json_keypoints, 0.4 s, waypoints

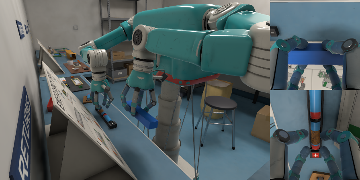R 370 -41 48, 0 -1 -100, 71 -70 0, 32, tips 0 -24 123, 21 0 122, 0 21 122, -21 0 122. L 338 212 133, 17 -2 -98, -70 70 -13, 37, tips 0 24 121, 25 0 122, 0 -26 122, -26 0 122. Base. Camera 562 598 373, -46 -81 -36, -87 50 -1
{"right": {"points": [370.5, -39.9, 167.6, 351.7, -22.9, 47.5, 388.6, -59.3, 47.7], "thumb": [0.0, -24.3, 122.7], "index": [20.6, 0.0, 122.1], "middle": [0.0, 20.9, 122.0], "ring": [-20.6, 0.0, 122.1]}, "left": {"points": [317.1, 213.9, 251.4, 318.0, 231.8, 129.4, 357.8, 192.3, 137.0], "thumb": [0.0, 24.4, 121.3], "index": [25.5, 0.0, 122.0], "middle": [0.0, -25.6, 122.2], "ring": [-25.8, 0.0, 122.2]}, "base": [0.0, 0.0, 0.000]}

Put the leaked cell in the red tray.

{"right": {"points": [370.1, -44.1, 147.3, 349.4, -25.2, 27.2, 390.0, -65.3, 27.5], "thumb": [0.0, -25.9, 123.6], "index": [25.1, 0.0, 123.5], "middle": [0.0, 25.2, 123.4], "ring": [-25.1, 0.0, 123.4]}, "left": {"points": [317.1, 214.0, 251.3, 323.2, 226.8, 130.4, 352.6, 197.6, 136.0], "thumb": [0.0, -6.7, 102.2], "index": [-19.5, -2.0, 83.0], "middle": [0.0, 19.4, 82.2], "ring": [19.2, -2.0, 82.2]}, "base": [-0.1, 0.0, 0.000]}
